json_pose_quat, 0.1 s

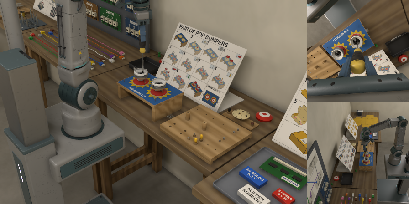R 421 72 267, 4 -2 -100, 49 87 0, 31. Base. Camera -474 -1009 821, 56 63 -53, 75 -66 1
{"arm": {"position": [0.421, 0.072, 0.267], "rotation": [0.020, 0.254, 0.967, -0.007], "gripper": 0.031}, "base": [0.000, 0.000, 0.000]}

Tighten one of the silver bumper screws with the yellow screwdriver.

{"arm": {"position": [0.422, 0.072, 0.263], "rotation": [0.018, 0.453, 0.891, -0.011], "gripper": 0.021}}
